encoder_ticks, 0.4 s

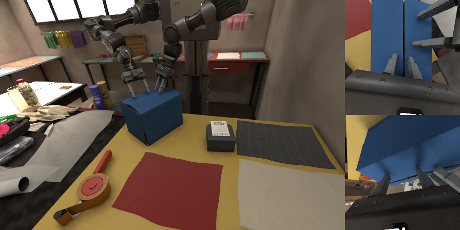R joints 78 43 -98 108 -41 -18 94, 557 -158 1019, 36 45 -82, -77 63 1, 70. L joints 91 -1 -113 101 -51 -29 147, 507 -76 1024, 39 -32 -86, -63 -78 0, 30. Torso joints 889. Base. Camera 1218 267 1366, -78 -31 -54, -32 95 -8
2938,2534,929,3275,1581,1841,3114,70,3084,2037,763,3194,1462,1713,3723,30,889,0,0,2048

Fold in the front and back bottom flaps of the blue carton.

2939,2533,928,3275,1580,1839,3114,70,3077,2039,759,3188,1468,1714,3715,30,889,0,0,2048
